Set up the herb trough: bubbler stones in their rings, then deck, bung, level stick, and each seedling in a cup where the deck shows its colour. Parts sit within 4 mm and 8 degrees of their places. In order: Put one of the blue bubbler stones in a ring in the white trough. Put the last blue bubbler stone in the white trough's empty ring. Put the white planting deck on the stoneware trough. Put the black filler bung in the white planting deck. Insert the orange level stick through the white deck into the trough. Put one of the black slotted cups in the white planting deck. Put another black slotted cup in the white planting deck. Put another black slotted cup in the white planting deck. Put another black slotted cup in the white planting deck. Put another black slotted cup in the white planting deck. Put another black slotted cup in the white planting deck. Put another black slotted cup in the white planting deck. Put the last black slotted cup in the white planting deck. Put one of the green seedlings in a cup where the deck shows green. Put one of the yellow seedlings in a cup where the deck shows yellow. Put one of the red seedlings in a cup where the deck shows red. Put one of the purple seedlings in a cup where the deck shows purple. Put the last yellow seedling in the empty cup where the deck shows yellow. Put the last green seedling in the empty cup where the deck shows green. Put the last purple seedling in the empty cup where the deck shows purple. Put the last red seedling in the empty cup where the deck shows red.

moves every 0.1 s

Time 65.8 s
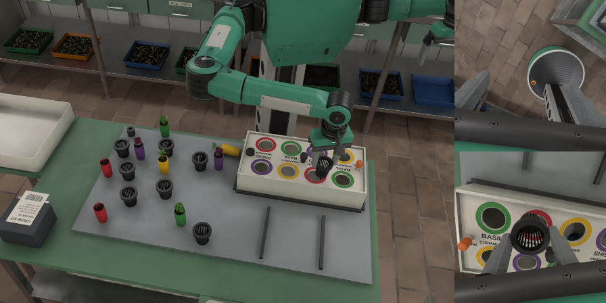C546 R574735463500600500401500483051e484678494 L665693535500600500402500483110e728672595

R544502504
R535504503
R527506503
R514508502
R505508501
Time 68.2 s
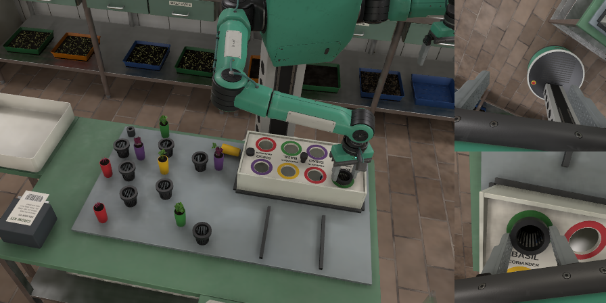C546 R589752464499600500401500483051e501686491 L665693535500600500402500483110e728672595

R499506501
R499503501
hold
hold
R499500501500500500512
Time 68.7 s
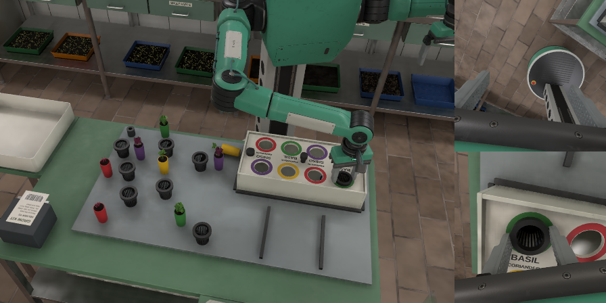C546 R590753464500600500401500483053e501687491 L665693535500600500402500483110e728672595

hold
hold
hold
R497494500
R495486499
R487480496
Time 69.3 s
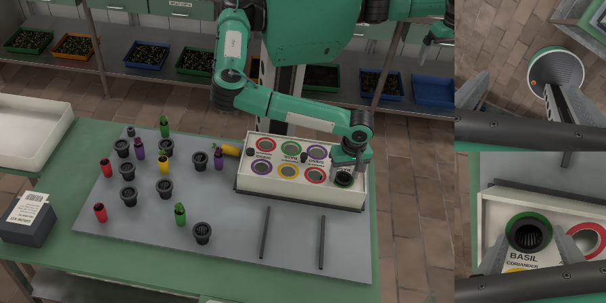C546 R589751464500600500401500483063e500686491 L665693535500600500402500483110e728672595

R474480491
R460486486
R452492483
R449496481500500500504
R448498481
